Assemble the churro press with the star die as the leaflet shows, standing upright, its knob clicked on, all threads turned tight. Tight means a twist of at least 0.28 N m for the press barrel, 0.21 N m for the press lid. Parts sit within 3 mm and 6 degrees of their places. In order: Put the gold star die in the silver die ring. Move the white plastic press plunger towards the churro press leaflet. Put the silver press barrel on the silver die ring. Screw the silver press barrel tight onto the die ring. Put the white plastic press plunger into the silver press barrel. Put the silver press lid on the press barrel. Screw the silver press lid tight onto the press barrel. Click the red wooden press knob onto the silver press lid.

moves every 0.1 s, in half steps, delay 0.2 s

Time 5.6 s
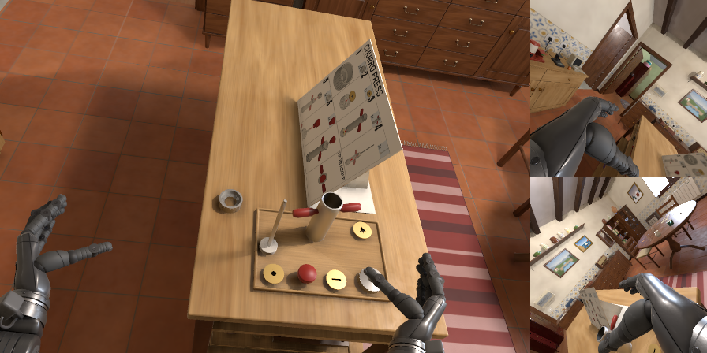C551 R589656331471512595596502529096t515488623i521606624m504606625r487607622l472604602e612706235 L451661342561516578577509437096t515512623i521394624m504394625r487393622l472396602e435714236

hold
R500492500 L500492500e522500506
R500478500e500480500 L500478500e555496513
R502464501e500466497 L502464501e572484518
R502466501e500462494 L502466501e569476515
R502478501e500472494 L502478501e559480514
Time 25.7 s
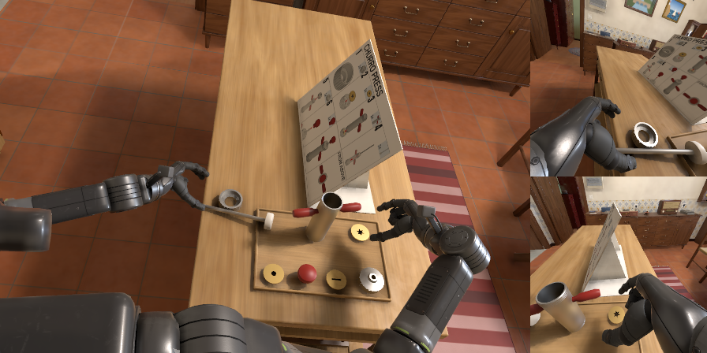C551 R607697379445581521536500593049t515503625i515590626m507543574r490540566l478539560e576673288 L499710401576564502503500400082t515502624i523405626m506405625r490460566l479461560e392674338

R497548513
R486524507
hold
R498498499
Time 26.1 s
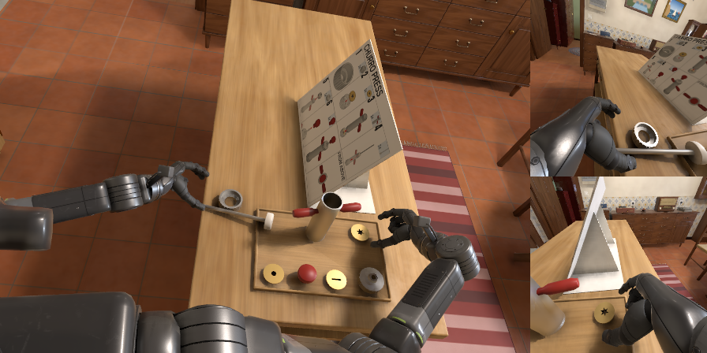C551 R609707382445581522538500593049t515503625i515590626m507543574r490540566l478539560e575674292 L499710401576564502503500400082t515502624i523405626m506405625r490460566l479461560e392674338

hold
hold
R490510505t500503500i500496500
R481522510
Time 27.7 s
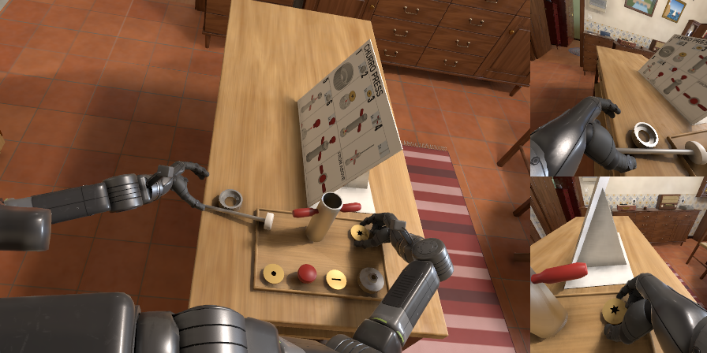C551 R603717385446581522538500592032t516513625i515575626m507543574r490540566l478539560e570680293 L499710401576564502503500400082t515502624i523405626m506405625r490460566l479461560e392674338

Rt500505500i501494499m500500499l500500499
Rt501510499i502488498m500500497r500500497l501500497
Rt501515498i502484496
Rm500500497r500500497l501501497
Rt500517497i501484496m500500497r500500497l501500497
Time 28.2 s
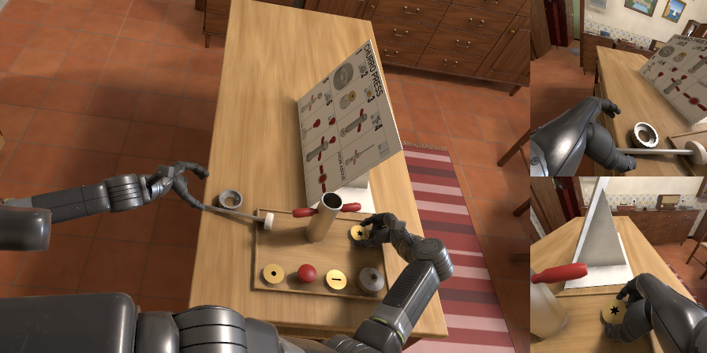C551 R603717385446581522538500592030t516514625i516573626m507544573r490540564l479539558e570680293 L499710401576564502503500400082t515502624i523405626m506405625r490460566l479461560e393674338

Rt500516498i501485497m500500497r500500497l500500498
R497494500m500500497r500500497l500500498
R498480499
R498462499t501517498m500500497r500501497l500501498
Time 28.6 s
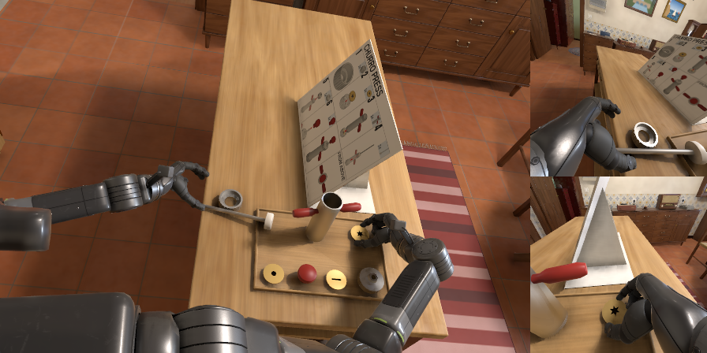C551 R603717385446581522538500592029t516514625i515572625m507544569r490540561l479539555e570680293 L499710401577564502503500400082t515502624i523405626m506405625r490460566l479461560e392674338

R498452499
R496454499m500500497l500501498e514484493
R498470499t501516498m500500497r500501498e511486496
R498486499
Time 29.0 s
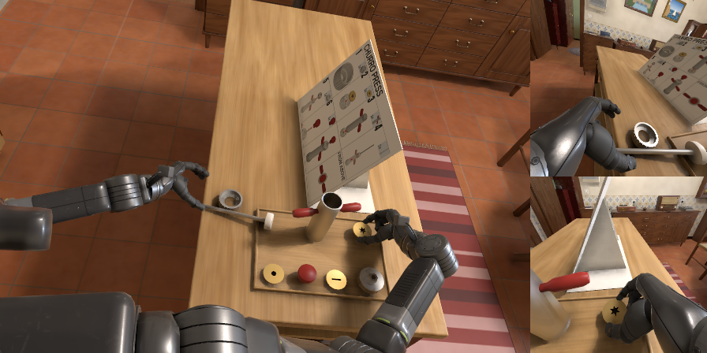C551 R603712385446581522538500592029t515514625i515572625m507544566r490541558l479540553e572678292 L499710401576564502503500400082t515502624i523405626m506405625r490460566l479461560e392674338

Rm500501499r499501499l500501499
hold
hold
R495478496500502500500r500502499
R495456490500504500500
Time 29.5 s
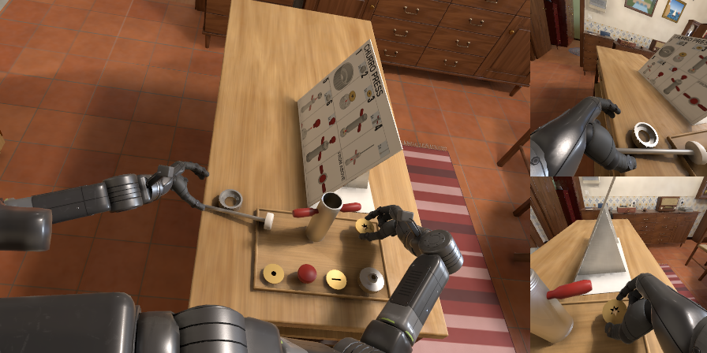C551 R603709385446581522538500592029t515514625i515572625m507545563r490542556l478542551e573677291 L499710401576564502503500400082t515502624i523405626m506405625r490460566l479461560e392674338

R495426475500510500500
R490406460500516500500
R484390449500520500500
R471386448500522500500
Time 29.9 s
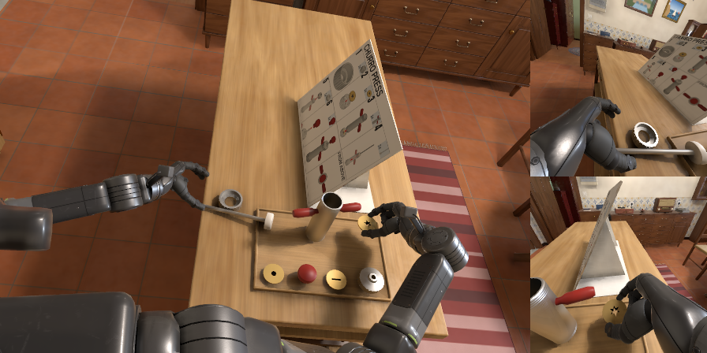C551 R603699382447581525543500590029t515514625i515572625m507545563r490543555l478542551e574676284 L499710401577564502503500400082t515502624i523405626m506405625r490460566l479461560e392674338

R443398459500524500500
R414418473499526502500
R389448494499526502500
R373474509499524502500
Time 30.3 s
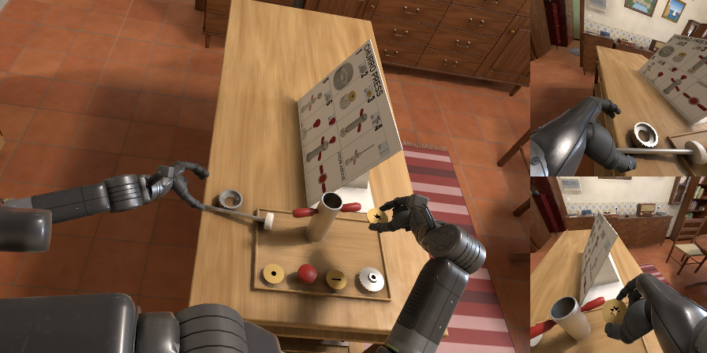C551 R595678373453581534557499582029t515514625i515572625m507545563r490543555l478542551e573677274 L499710401577564502503500400082t515502624i523405626m506405625r490460566l479461560e392674338

R365494518500522500500
R368496521502520501500
R367498522502520501500
R368498521499522502500
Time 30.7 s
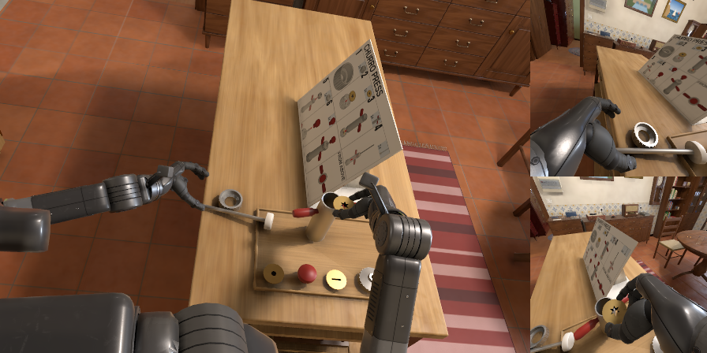C551 R570673376459582541571499571029t515514625i515572625m507545563r490543555l478542551e570680274 L499710401577564502503500400082t515502624i523405626m506405625r490460566l479461560e393674338

R371498520499522502500
R377498520500520503500
R387502521502518501500
R398506520500518500500
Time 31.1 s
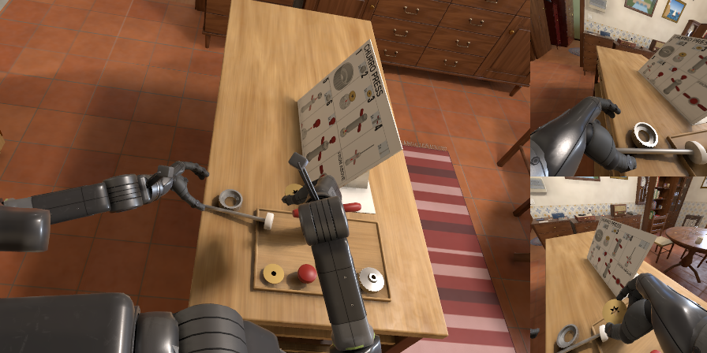C551 R548673380465581546579500561029t515514625i515572625m507545563r490543555l478542551e573678283 L499710401576564502503500400082t515502624i523405626m506405625r490460566l479461560e393674338

R409518522499518502500e448532606
R413544533499522502500e417564592
R424576545499524502500e411568566
R455598551500524500500e435552526
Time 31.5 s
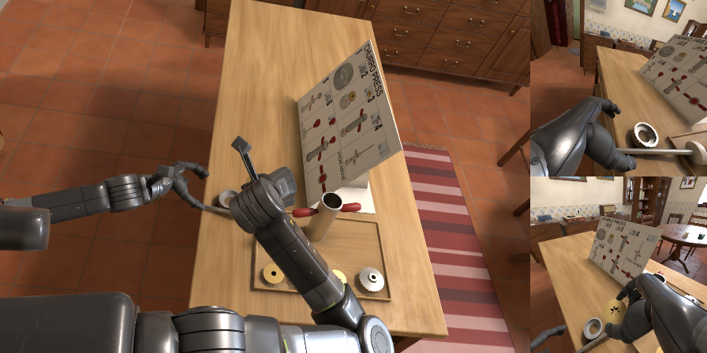C551 R527675385472581551587499549029t515514625i515572625m507545563r490543555l478542551e570677304 L499710401576564502503500400082t515502624i523405626m506405625r490460566l479461560e393674338

R486608549500522500500e457542497
R503608542500520500500e468532485
R507598535500516500500e473526485
R504574520500510500500e483518486
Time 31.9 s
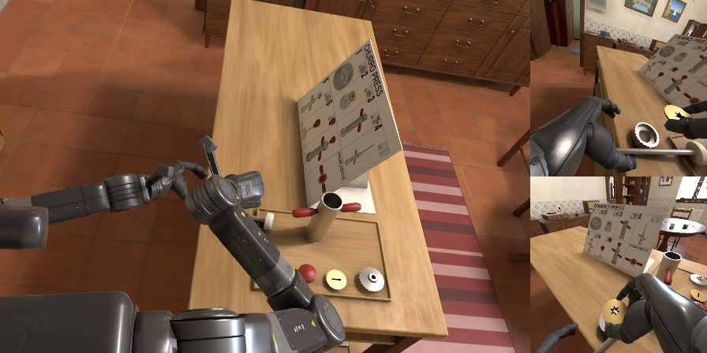C551 R518696396481581555595500532029t515514625i515572625m507545563r490543555l478542551e554690312 L499710401577564502503500400082t515502624i523405626m506405625r490460566l479461560e393674338

R502550507
R498524499
R500506497
hold
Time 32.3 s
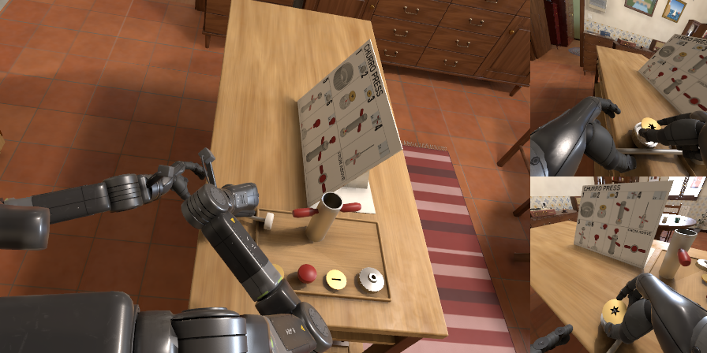C551 R519710401485581556597500526029t515514625i515572625m507545563r490543555l478542551e551693310 L499710401576564502503500400082t515502624i523405626m506405625r490460566l479461560e393674338

hold
hold
R498504499
R498510499
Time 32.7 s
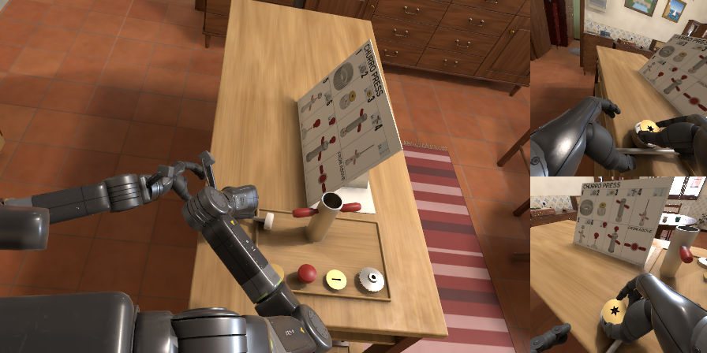C551 R519711400485581556597500526029t515514625i515572625m507545563r490543555l478542551e551693309 L499710401576564502503500400082t515502624i523405626m506405625r490460566l479461560e393674338

R497512497
R498510499
R498506499
hold
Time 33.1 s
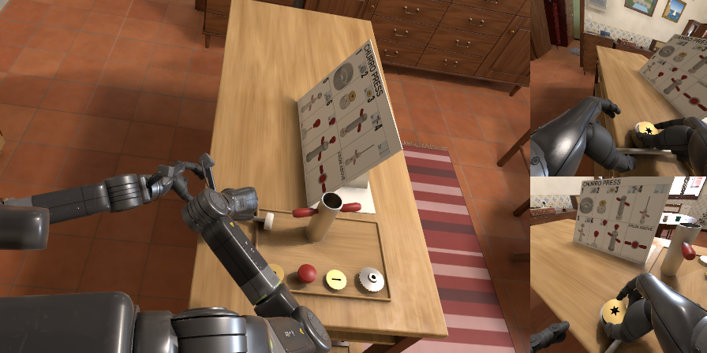C551 R519713401485581556596500526029t515514625i515572625m507545563r490543555l478542551e551694309 L499710401576564502503500400082t515502624i523405626m506405625r490460566l479461560e393674338

hold
R498498499500502500500t500508499i501492499
R498496499t500499500i500499500
R498488499i500501500
R498476499t500499500i500502500
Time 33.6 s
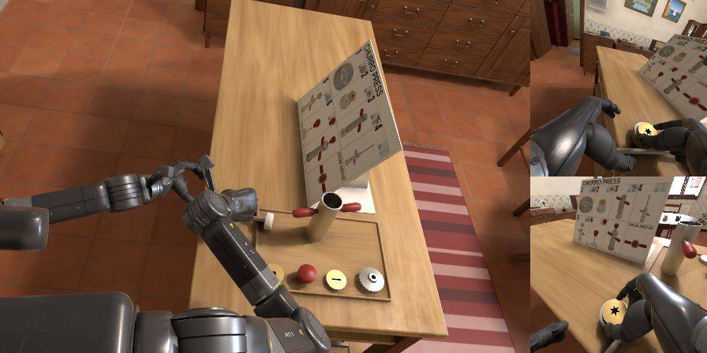C551 R519714401485581556597500526030t515514625i515573626m507545563r490543555l478542551e550694309 L499710401576564502503500400082t515502624i523405626m506405625r490460566l479461560e393674338

R498462499t500499500i500502500
R498454499t500497500i500505500m500500502r500499501l500499501
R497460497t500494500i500510500m500499506r500499502e508488515
R498470499t500497500m500498507r500498506l501498505e508490512
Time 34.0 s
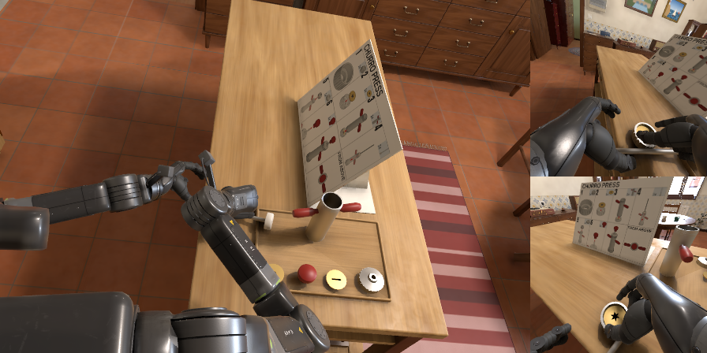C551 R519709401485581556597500525033t515512625i515575626m507545563r490543555l478542551e550693311 L499710401576564502503500400082t515502624i523405626m506405625r490460566l479461560e393674338

R498482499m500499507r500499504l501499504
Rt500501500m500500505r500499507l501499506
Rr500499505
Rm500501502r500498503l501499503
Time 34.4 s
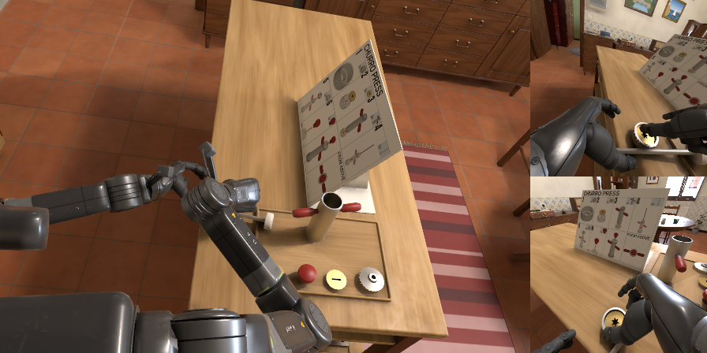C551 R519704401485581556597500525041t515508625i515584626m507543571r490541561l478540555e551692313 L499710401576564502503500400082t515502624i523405626m506405625r490460566l479461560e393674338

Rr500500502l500500502
Ri501501500m500500501l500500501
Rt500495501i502507501m499501512
Rt500488500i505514500m498511533
Rt500483499i506517499m499541547
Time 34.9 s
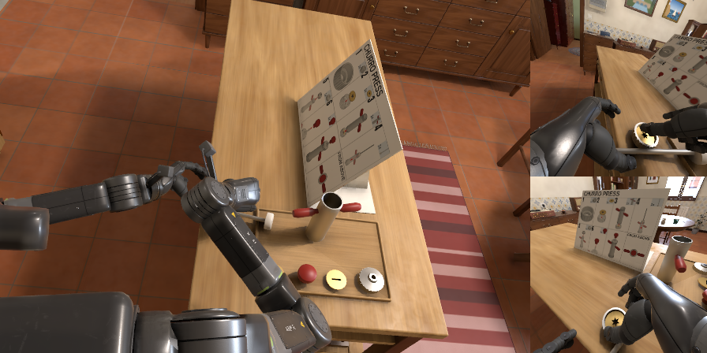C551 R519704401485581556597500525041t515509625i515585626m507544575r490540566l479539560e551692313 L499710401576564502503500400082t515502624i523405626m506405625r490460566l479461560e393674338

Rt500484497i506512498m500554537
Rt500490498i504507498m502549516
Rt500496499m501527502
Rm501511499
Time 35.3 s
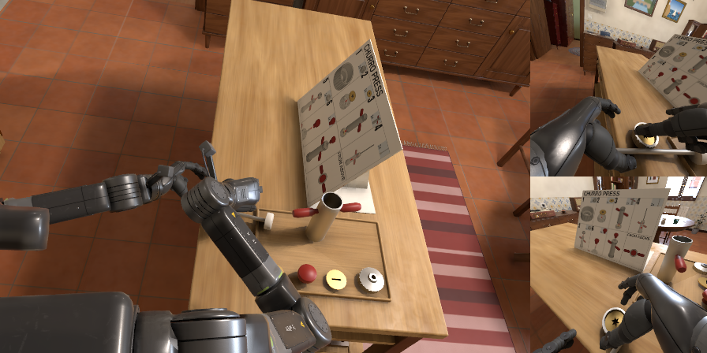C551 R519704401485581556597500525090t515490624i522603625m505588626r490541566l479539560e551692313 L499710401576564502503500400082t515502624i523405626m506405625r490460566l479461560e393674338

hold
R500498497498496496500t500505502i501497500m500493500 L489498498
R500496494494490492500t500511502i501492500m500488500 L471498496
R501494493488482487500t500512501i500493499m500488500 L449498495
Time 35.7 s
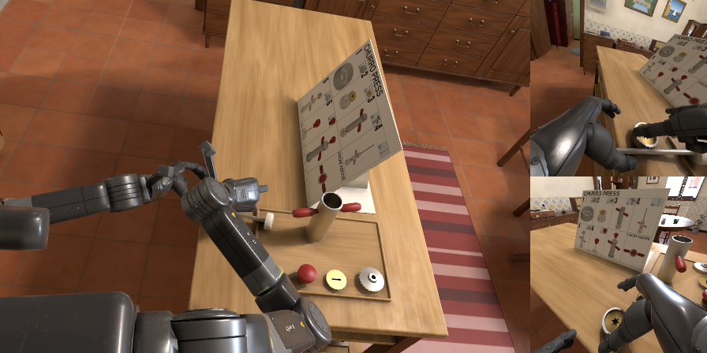C551 R519704401485581556597500525096t515488623i523601626m506606625r490541566l479539560e551692313 L499710401576564502503500400082t515502624i523405626m506405625r490460566l479461560e393674338

R502494491482474481500t500511500i500495498m500488500 L429496494e434496493
R505494488477468475500i500493499m500488500 L425496495e433492492
R503494487474466472500t500506499i500489500m500488500 L440496496e447492494
R503494487472464471500t500510500i500488500m500488500 L464498495e468496494
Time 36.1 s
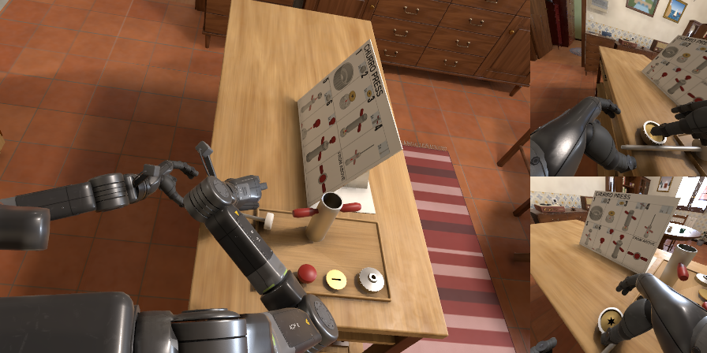C551 R520704399486587548593495537076t515501626i523592626m506592625r490541566l479539560e554689313 L490710401576564503504500400082t515502624i523405626m506405625r490460566l479461560e384675337

R503496487471464472500t500511500i500488500m500488500 L484500497500500500500e486498498
R503496487473464474500t500510500i500488500m500489500
R502496489474464472500t500510500i500495500m500495500
R501494487474464472500t500510500i500495500m500497500
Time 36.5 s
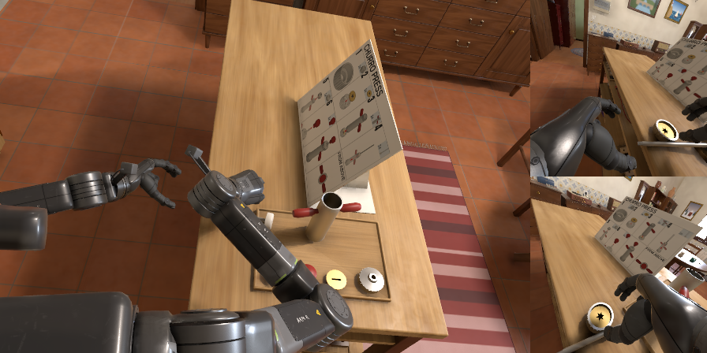C551 R521703396496597525577487563047t515513625i524576625m506574625r490541566l479539560e560681317 L481710400577564503504500400082t515502624i523405626m506405625r490460566l479461560e376674336

R501496487472464471500t500502499m500497499
R501496487472464471500t500501500m500499500
R501498487474466472500t500501500
R502502489473466474500t500507499i500497499m500498499r500500499l500500499
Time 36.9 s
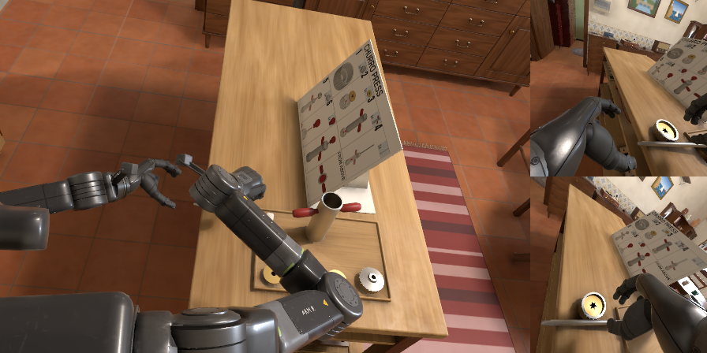C551 R522703393512599507555487583033t515521624i524570625m506569625r490541566l479539560e562676321 L481710400577564503504500400082t515502624i523405626m506405625r490460566l479461560e376673336

R502512491474466475500t500502500i500499500m500501500r500499500l501500500
R502514494479472479500t500501500m500501500
R501512496485478484500r500500501
R500506497491488489500i500501500
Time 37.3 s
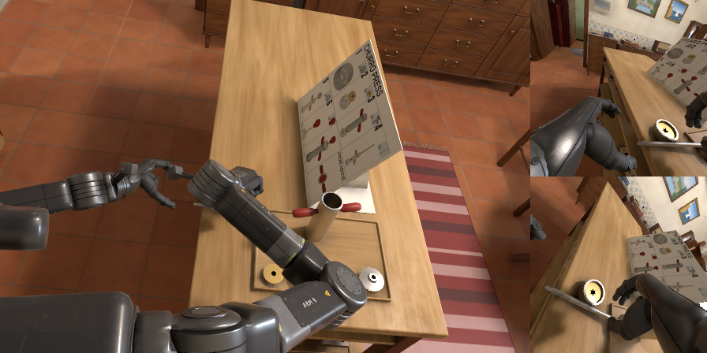C551 R524705391530595494532496595029t515524624i524568625m506569625r490540566l479539559e563673324 L481710400576564503504500400082t515502624i523405626m506405625r490460566l479461560e376673336

hold
R498498499
hold
R500496497500500500500
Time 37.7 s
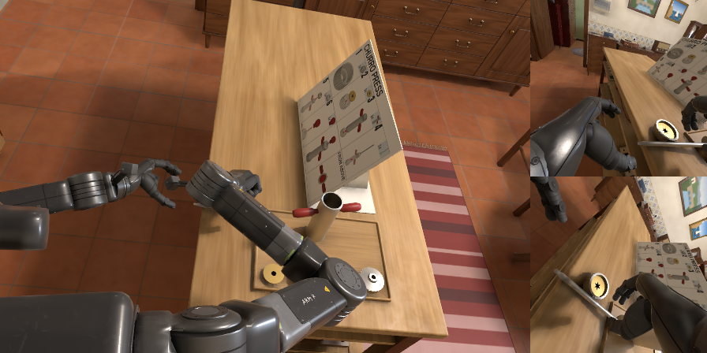C551 R524706391537593490525500597031t515524624i524569625m506569625r490540566l479539560e563673324 L481710400576564503504500400082t515502624i523405626m506405625r490460566l479461560e376673336

hold
hold
L498496496
hold
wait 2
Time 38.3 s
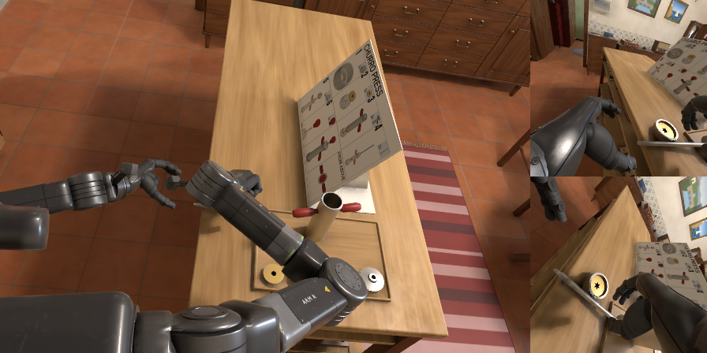C551 R524706391537593490525500597031t515524624i524569625m506569625r490540566l479539560e563672324 L481710400576564503504500400082t515502624i523405626m506405625r490460566l479461560e376674336

R501508496t500505500i500495500m500496500
R507522495
R511530494i500495500m500495500
R512532495t500504500i500495500m500495500e513496485
R511530494t500504500i500495500m500496500
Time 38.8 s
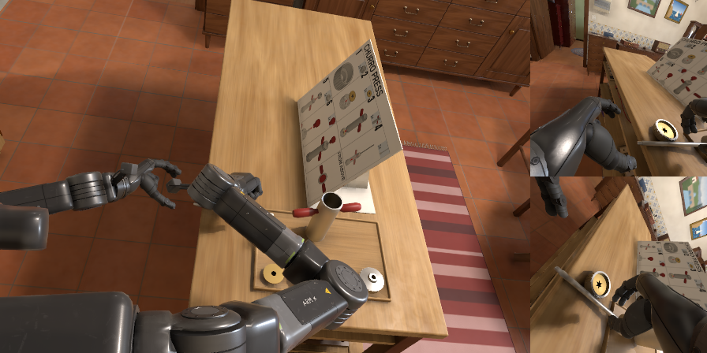C551 R525709390537593490525500597023t515528624i524565625m506566625r490540566l479539560e563673323 L481710400576564503504500400082t515502624i523405626m506405625r490460566l479461560e376674336

R508526494t500504500i500495500m500495500
R504514495t500504500i500495500m500495500
Rt500504500i500495500m500495500
Rt500504500i500494500m500495500
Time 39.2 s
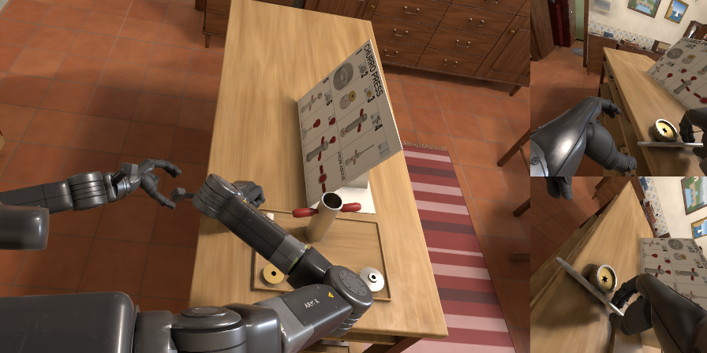C551 R528716389537593490525500597011t515533624i524559626m506559625r490540566l479539560e565673320 L481710400576564503504500400082t515502624i523405626m506405625r490460566l479461560e376673336

Rt499500500m500495500
Rt500505499i499497499m500498499r500500499
Rt502517495i498493497m499495497r500500497l500500498
Rt503527489i497489495m499491494l500500497
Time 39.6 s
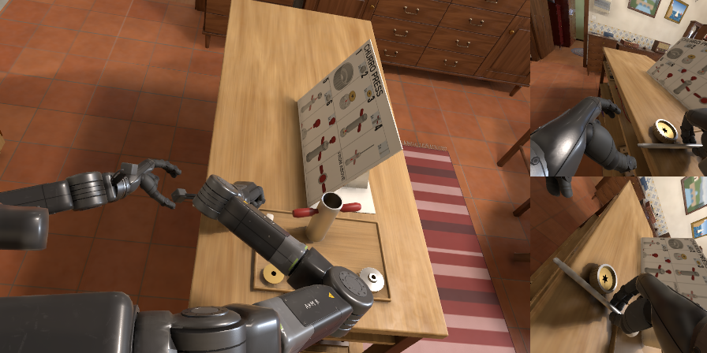C551 R528716389537593490525500597007t515533625i524554626m506555626r490540566l479539560e565673320 L481710400576564503504500400082t515502624i523405626m506405625r490460566l479461560e376673336

R498490499t504529487i497487494m499488494r500500497
R498478499i497485493m499487493r500500497l500500497
R498464499t503527488i497484493r500500497
R498454496r500500497l501501498
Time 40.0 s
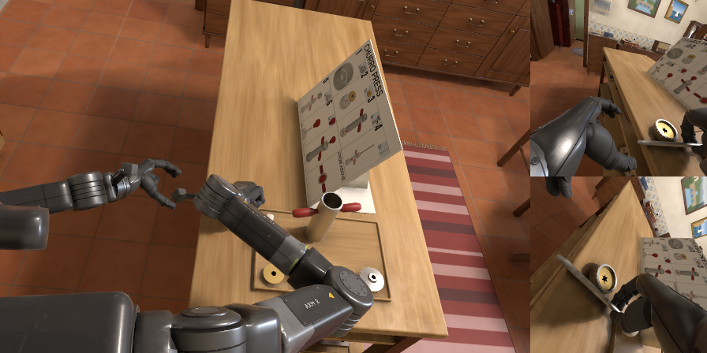C551 R528714389537593490525500597003t515537624i523556626m505555625r490540562l479539556e565672321 L481710400576564503504500400082t515502624i523405626m506405625r490460566l479461560e376673336

R497454497r500500497l501501498
R498460499
R498472499r500501497l500500498
hold
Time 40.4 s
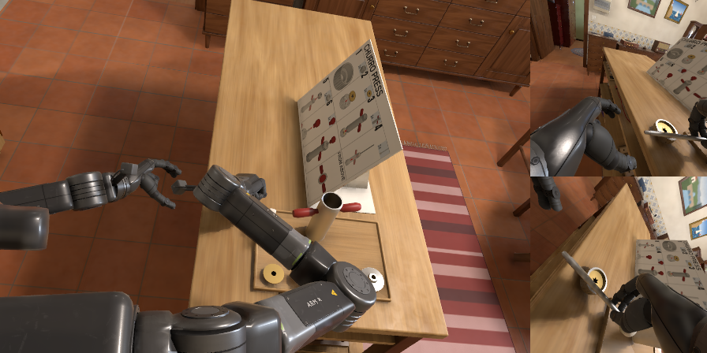C551 R528706389536593491525500597003t515537624i524555626m504554624r491540559l479540554e566670322 L481710400577564503504500400082t515502624i523405626m506405625r490460566l479461560e376673336

R497494497
Rr499501499l500501499
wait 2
Rt502527488i496483493m502488494r500502499l500501499
R500496500503502503500
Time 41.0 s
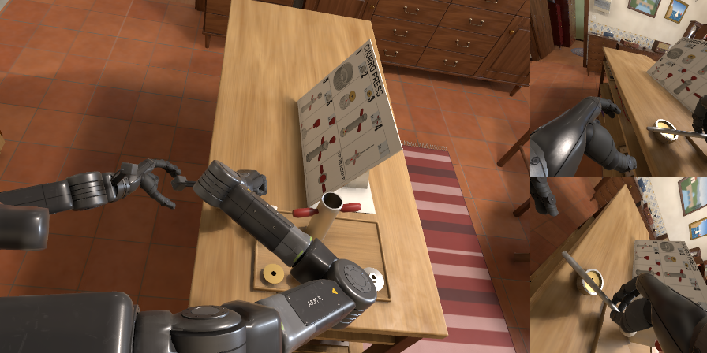C551 R528704389537593490525500597003t515537624i524555626m504554624r490541557l479541552e566670323 L481710400576564503504500400082t515502624i523405626m506405625r490460566l479461560e376673336

R505492507506508508500
R509488514510514516500
R514482520514522523500
R517480526519526527500
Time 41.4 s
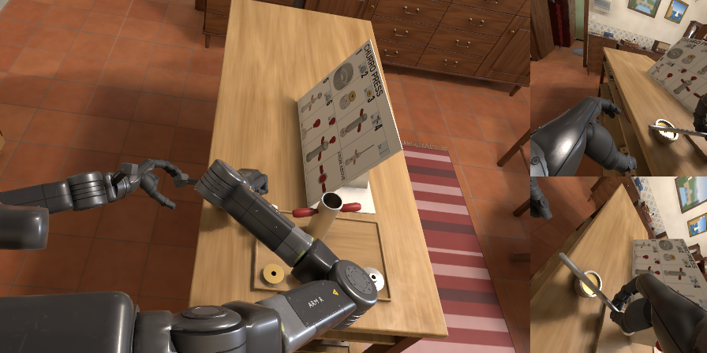C551 R528704391531595492530498595003t515537624i522555626m509555625r490543556l478542551e567670322 L481710400576564503504500400082t515502624i523405626m506405625r490460566l479461560e376673336

R519478527521530531500
R519480527522530532500
R519478527522530532500
R517480526522530532500
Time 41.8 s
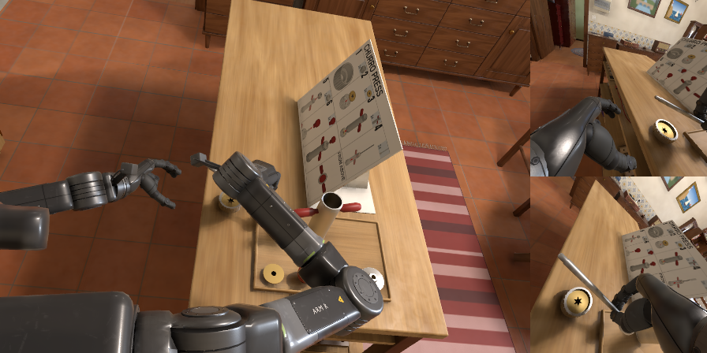C551 R531701396512599500546494588003t514537624i522555626m509555625r490543556l478542551e568669319 L481710400576564503504500400082t515502624i523405626m506405625r490460566l479461560e376673336

R516480527523528531500
R516484527525528529500e507504482
R518486529526530528500
R519490527527530526500t504527488i498485494
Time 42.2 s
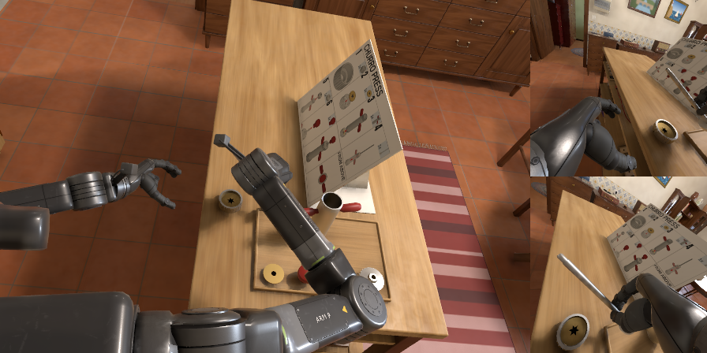C551 R535697404489598518567494574003t514537624i522555626m509555625r490543556l478542551e570671315 L481710400576564503504500400082t515502624i523405626m506405625r490460566l479461560e376673336

R516492527529528525500
R516494527530530523500
R516496527533530520500
R515500529534530519500
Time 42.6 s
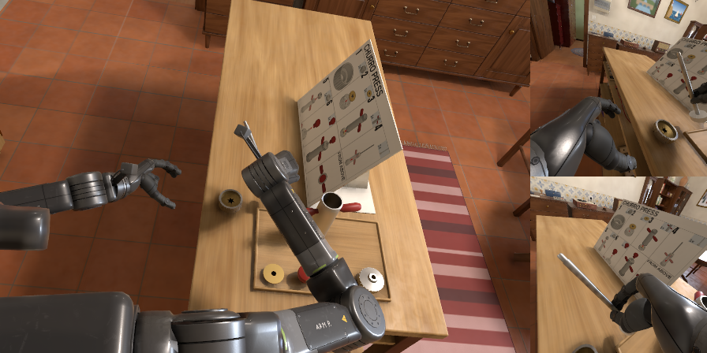C551 R538695411478589541582494557003t515537624i522555626m509555625r490543556l478542551e569675312 L481710400576564503504500400082t515502624i523405626m506405625r490460566l479461560e376673336

R515504529535528517500
R513506527537530516500
R513508527536530513500e460544492
R512508529538530512500e454544498
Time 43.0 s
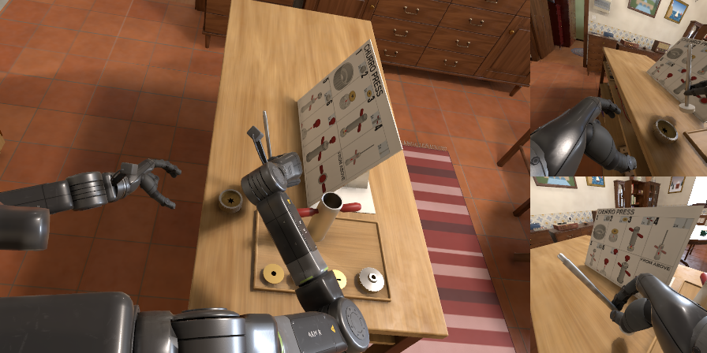C551 R542696418479573565593494537003t515537624i522555626m509555625r490543556l478542551e563683309 L481710400576564503504500400082t515502624i523405626m506405625r490460566l479461560e376673336

R511508530538530512500e449544501
R509512526536530513500
R509516523536528513500
R507520517531524511500
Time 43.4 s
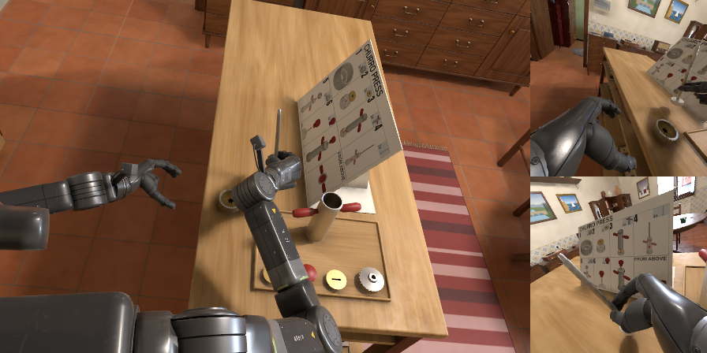C551 R545698425489551585599495515003t515537624i522555626m509555625r490543556l478542551e553692309 L481710400576564503504500400082t515502624i523405626m506405625r490460566l479461560e376673336

R502522507523518507500
R497516500515512505500m497487493
hold
hold
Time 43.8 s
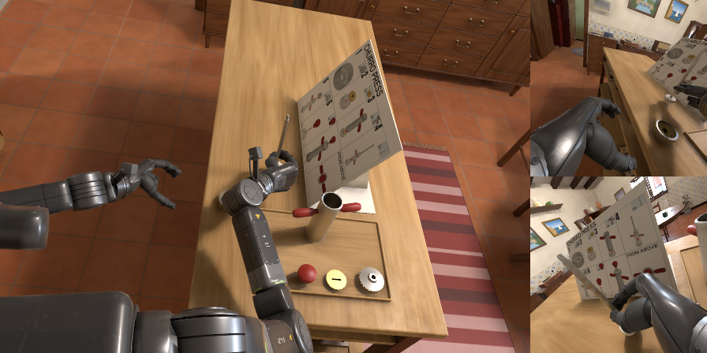C551 R546701428498537593600499502003t515537624i522555626m509555625r490543556l478542551e545697309 L481710400576564503504500400082t515502624i523405626m506405625r490460566l479461560e376673336

hold
R501504498499500502500
R501512498497500503500
R501516498499500504500
R498512499
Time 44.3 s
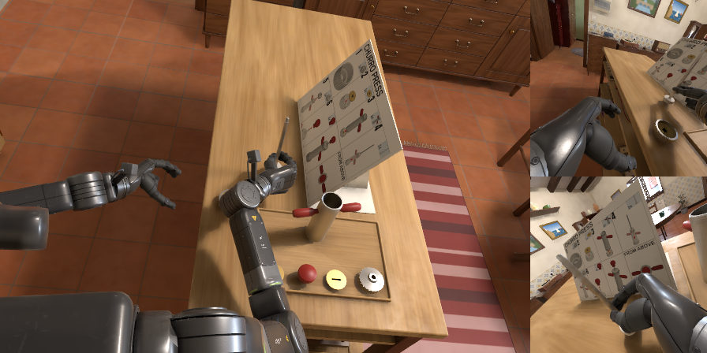C551 R546702428499535594600500501003t515536624i522555626m509554625r490543556l478542551e543699309 L481710400576564503504500400082t515502624i523405626m506405625r490460566l479461560e376673336

R498506499t505528488m496486493
hold
hold
R498498496499500502500t502515495i500492497m500493497
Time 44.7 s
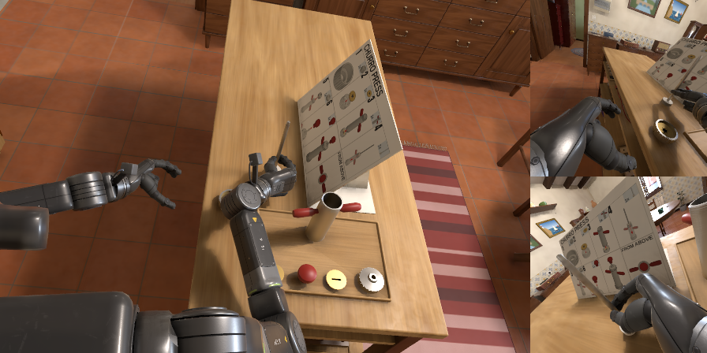C551 R547705428498536593600502501003t515536624i522555626m507554625r490543556l478542551e542699309 L481710400576564503504500400082t515502624i523405626m506405625r490460566l479461560e376673336

Rt501500500i501500500m501500500
Rt500499500i500501500m501501500
R498496496t500499500i499502500m501502500
R500488484t500499499i499502499m501502499e514496491
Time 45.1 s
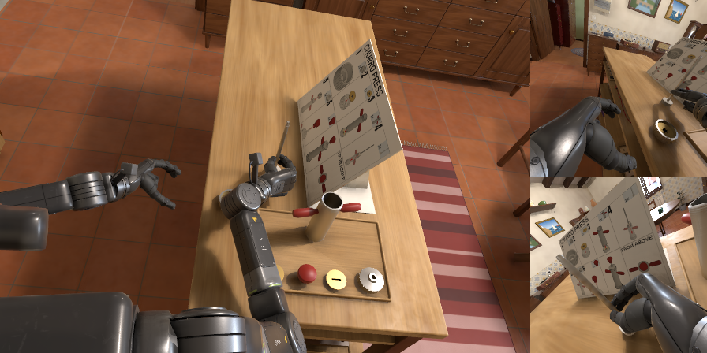C551 R547705428498536593600503501006t515535625i523556626m507555625r490543556l478542551e542699309 L481710400576564503504500400082t515502624i523405626m506405625r490460566l479461560e376673336

R499478470t500498500i499503500m501503500e523496480
R500466455501500498500t500493500i500509500m500508500r500498504l500499503
R501462448t500490500i501512500m499512500r500499503
R499464452t500493500m499509500r500498507l501498506
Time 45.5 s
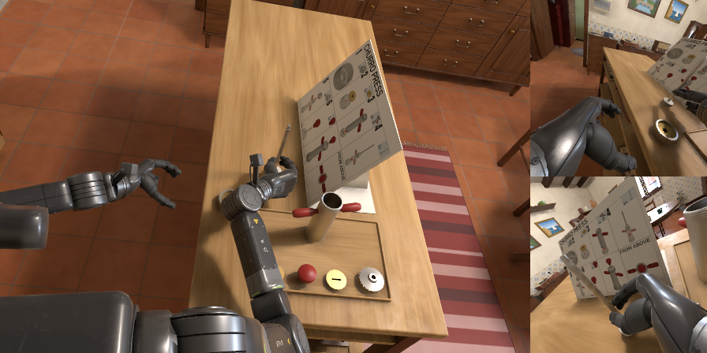C551 R547703424498536593600503501011t515533624i522559626m508558625r490543556l478542551e545699305 L481710400577564503504500400082t515502624i523405626m506405625r490460566l479461560e376674336

R499472465l500499503
R499484480i501501500r500500504l500500503
Rm499501500r500500502l500500502
Rr500500502
